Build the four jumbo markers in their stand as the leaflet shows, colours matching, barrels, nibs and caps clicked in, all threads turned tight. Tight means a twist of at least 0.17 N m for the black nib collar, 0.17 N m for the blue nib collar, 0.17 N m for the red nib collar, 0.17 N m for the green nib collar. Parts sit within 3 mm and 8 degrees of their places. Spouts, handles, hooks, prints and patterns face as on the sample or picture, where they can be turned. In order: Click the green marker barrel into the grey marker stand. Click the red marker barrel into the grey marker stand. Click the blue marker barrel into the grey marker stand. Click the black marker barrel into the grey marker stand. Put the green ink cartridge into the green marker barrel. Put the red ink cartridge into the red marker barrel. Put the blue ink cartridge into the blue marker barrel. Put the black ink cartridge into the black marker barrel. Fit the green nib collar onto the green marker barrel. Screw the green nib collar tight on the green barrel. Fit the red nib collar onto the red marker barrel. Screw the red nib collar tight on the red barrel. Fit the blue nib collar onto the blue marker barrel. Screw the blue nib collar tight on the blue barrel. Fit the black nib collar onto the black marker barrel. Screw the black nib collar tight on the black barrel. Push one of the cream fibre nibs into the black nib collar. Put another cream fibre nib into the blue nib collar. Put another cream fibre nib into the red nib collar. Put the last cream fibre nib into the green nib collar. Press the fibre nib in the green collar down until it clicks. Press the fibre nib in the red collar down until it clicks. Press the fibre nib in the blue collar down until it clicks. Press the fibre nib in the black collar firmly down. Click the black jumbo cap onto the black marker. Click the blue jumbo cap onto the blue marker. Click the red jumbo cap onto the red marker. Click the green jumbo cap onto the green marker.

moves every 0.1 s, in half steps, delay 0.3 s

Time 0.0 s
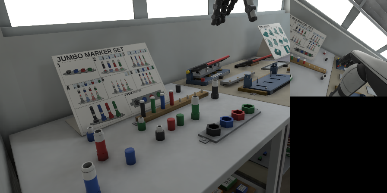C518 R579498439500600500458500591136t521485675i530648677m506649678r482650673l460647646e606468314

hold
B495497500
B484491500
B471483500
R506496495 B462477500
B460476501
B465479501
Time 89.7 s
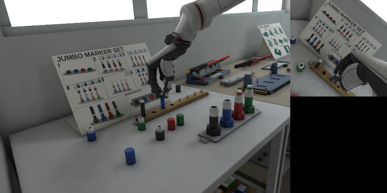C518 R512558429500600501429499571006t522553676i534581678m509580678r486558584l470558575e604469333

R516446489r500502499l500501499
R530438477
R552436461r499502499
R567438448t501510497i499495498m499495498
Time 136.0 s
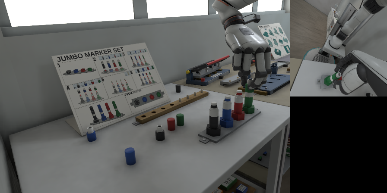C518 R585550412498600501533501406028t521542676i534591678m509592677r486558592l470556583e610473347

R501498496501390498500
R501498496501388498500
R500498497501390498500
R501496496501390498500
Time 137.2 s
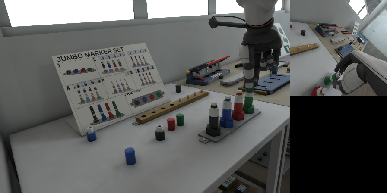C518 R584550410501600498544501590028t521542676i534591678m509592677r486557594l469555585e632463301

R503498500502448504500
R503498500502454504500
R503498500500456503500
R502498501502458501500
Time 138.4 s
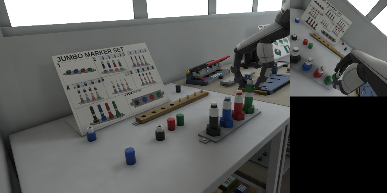C518 R585550410502600501433500575028t521542676i534591678m509592677r486557594l469555585e630465290

R503500502499440502500
R503500502497436500500
R500500503497428500500
R500500503497420500500
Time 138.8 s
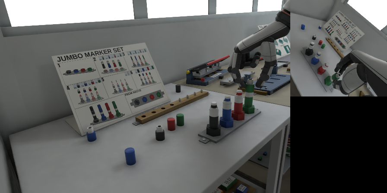C518 R585550410501600502409500542028t521542676i534591678m509592677r486557594l469555585e627463300

R500502503497414500500
R500504503497406500500
R500506503496408499500
R499506502496422499500
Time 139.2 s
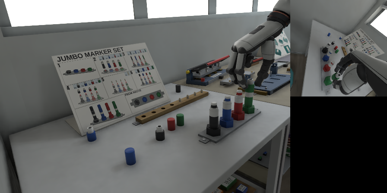C518 R585550411500600503402501483028t521542676i534591678m509592677r486557594l469555585e625464320

R500506500496442499500
R501504498497470498500
R501500498497492498500
hold
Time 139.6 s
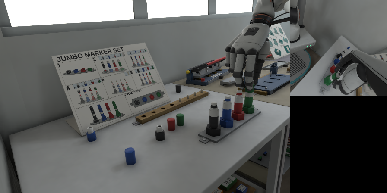C518 R585551411498600502428500430028t521542676i534591678m509592677r486557594l469555585e622468337

R501500498
hold
Ri500499500
Rt500504500i500495500m500496500
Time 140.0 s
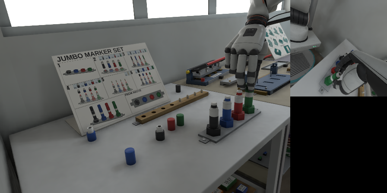C518 R585552411499600501431500428028t521542676i534591678m509592677r486557594l469555585e621468338

Ri500495500
Rt500504500i500495500m500496500
Rt500504500i500500499m500496500
Rt500499500m500496500
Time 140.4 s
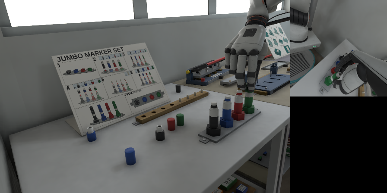C518 R585552411500600501431500428023t521544676i534588678m509590677r486557594l469555585e621468339

Rt500501500i500497500m500500499
Rt502515495i499489498m500494497r500500497l501501498
Rt503526491i498486496m499489495r500500496l501501496
R501498498500512500500t503525491i497487495r500500496
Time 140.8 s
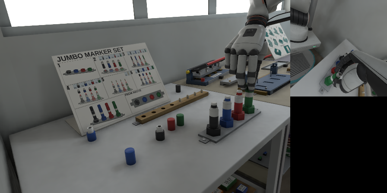C518 R585552411500600501431500428021t521545677i534588678m509586678r486557594l469555585e621468339

R501498498500528500500i497486496r500500496l501501496
R501498498500554500500t503525491i497486495m500489495r500500496l501501497
R502498497501580498500t503529490i497484495m500487495r500500496l501501497
R504500495503594500500t504533487i497481493m500485494r500501496l500501497
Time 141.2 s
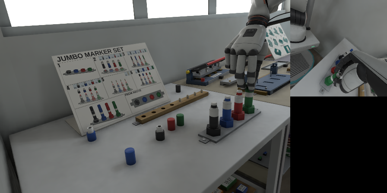C518 R585552411500600500424500436016t521548676i534586678m508585677r486557589l470557580e622468337

R501500496504594501500t504534486r500501496l500501497
R501500496504590501500m499485493r499501496l500501497
R501500496504582501500r499501497l500501497
R501500496504574501500
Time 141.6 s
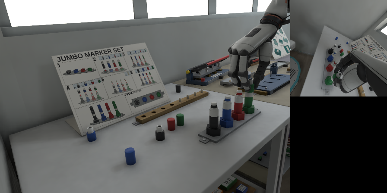C518 R585552411501600499401501487016t521548676i534585678m509585677r486558584l470558576e625464324

R501500496503570500500t505534487r500502498
R501500496503560500500
R500500497503550500500
R500500497501546498500i496481493r499502499l500500499
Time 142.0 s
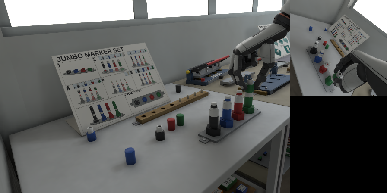C518 R585552411500600499415501552015t520549676i535585678m508585677r486559581l469559573e627463299

R500500497501546498500
R501502498502544497500
R501500498502542497500
R500500497501542498500
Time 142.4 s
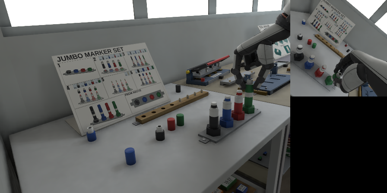C518 R585552410500600499440500580015t520549676i535585678m508585677r485561579l469559572e630465289

R500502497501542498500
R498500499501540498500
R498500499500542497500
R498502499498546499500
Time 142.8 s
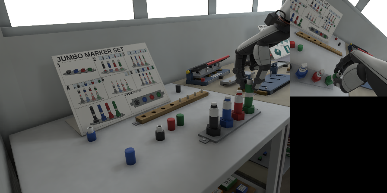C518 R585552410500600500465500594015t520549676i535585678m508585677r485561579l469559572e633466286

R500502500498548499500
R500502500500548497500
R500502500500550497500
R500502500500566497500
